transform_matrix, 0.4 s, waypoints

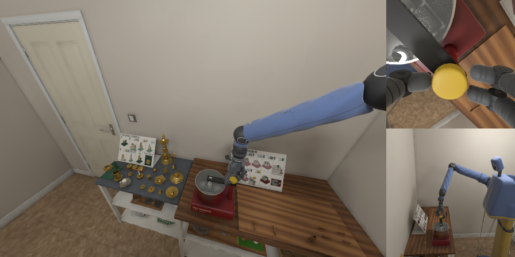R 740 -23 1067, 0 -1 -100, 78 -63 0, 43, tips 0 -34 159, 15 32 160, -15 32 160. Base. Camera 144 27 1760, 82 30 -50, 34 -94 0
matrix: 0.629 0.778 -0.001 0.740 0.777 -0.629 -0.008 -0.023 -0.007 0.004 -1.000 1.067; gripper: 0.043; thumb: 0.000 -0.034 0.159; index: 0.015 0.032 0.160; middle: -0.015 0.032 0.160
base: 0.000 0.000 0.000

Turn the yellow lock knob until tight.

matrix: 0.697 0.718 -0.003 0.740 0.718 -0.697 -0.005 -0.023 -0.006 0.001 -1.000 1.067; gripper: 0.036; thumb: 0.000 -0.033 0.158; index: 0.015 0.025 0.160; middle: -0.015 0.025 0.160
